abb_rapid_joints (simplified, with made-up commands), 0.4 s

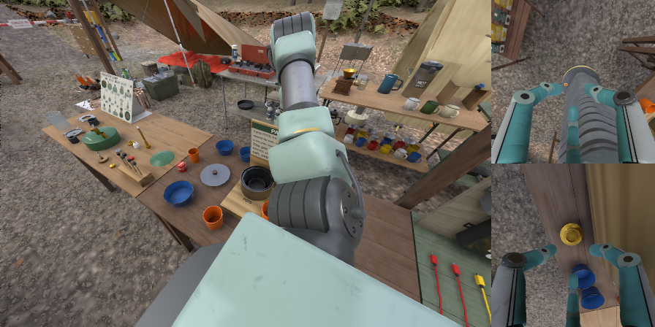R joints 136 50 127 80 8 51 36, 245 -694 173, 0 7 -100, 68 73 5, 60, tips 0 -38 147, 32 19 147, -33 19 147. L joints 120 67 -93 123 -114 131 -19, 353 329 384, 0 0 -100, 86 -50 0, 40, tips 0 28 147, 24 -14 147, -24 -14 147. Torso joints 415. Base. Head -59 45. Camera 67 -71 673, 36 -60 -71, -86 -51 0
T_ROB_R: MoveAbsJ [135.8,49.7,126.9,80.0,8.3,51.2,36.1], v10, fine, tool0;
T_ROB_R: g_MoveTo 59.6;
T_ROB_R: Set_thumb [0.0,-37.8,146.9];
T_ROB_R: Set_index [32.5,19.0,146.9];
T_ROB_R: Set_middle [-32.8,19.0,146.7];
T_ROB_L: MoveAbsJ [119.9,67.5,-93.0,123.3,-114.2,131.0,-19.4], v10, fine, tool0;
T_ROB_L: g_MoveTo 39.9;
T_ROB_L: Set_thumb [0.0,27.9,146.7];
T_ROB_L: Set_index [24.2,-13.8,146.5];
T_ROB_L: Set_middle [-24.3,-13.8,146.7];
Set_torso [415.5];
Set_base [0.0,0.0,0.0];
Set_head [-59.0,45.1];

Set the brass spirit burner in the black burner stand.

T_ROB_R: MoveAbsJ [132.0,52.6,131.5,79.2,8.7,46.8,35.0], v100, fine, tool0;
T_ROB_R: g_MoveTo 59.8;
T_ROB_R: Set_thumb [0.0,-38.0,147.0];
T_ROB_R: Set_index [32.7,19.2,147.0];
T_ROB_R: Set_middle [-32.8,19.0,147.1];
T_ROB_L: g_MoveTo 40.4;
T_ROB_L: Set_thumb [0.0,27.5,146.7];
T_ROB_L: Set_index [24.3,-14.3,147.1];
T_ROB_L: Set_middle [-24.5,-14.0,147.1];
Set_base [0.1,0.0,0.0];
